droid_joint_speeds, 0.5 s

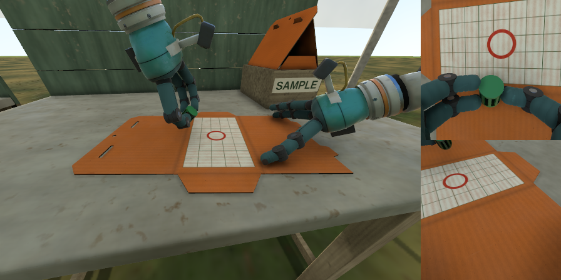R joints 28 50 -13 122 76 -52 58, 457 -119 828, 38 77 -52, 91 -41 5, 126, tips 0 -102 126, 12 102 129, -12 102 129. L joints 106 59 -84 123 -105 62 -92, 451 40 861, 22 -28 -93, -97 4 -24, 19, tips 0 18 129, 12 -18 130, -12 -17 130. Torso joints 415. Base. Head 0 32. Camera 190 0 968, 85 0 -52, 0 -100 0

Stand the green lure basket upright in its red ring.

[0.00, 0.00, 0.00, 0.00, 0.00, 0.00, 0.00, 0.00, 0.000, 0.000, 0.000, 0.000, 0.000, 0.000, 0.000, 0.000, 0.000, -0.31, 0.12, 0.14, 0.14, -0.41, -0.44, 0.58, 0.97, 0.000, 0.000, 0.000, 0.000, 0.000, 0.000, 0.000, 0.000, 0.000, 0.000, 0.000, 0.000, 0.000, 0.00, 0.00]
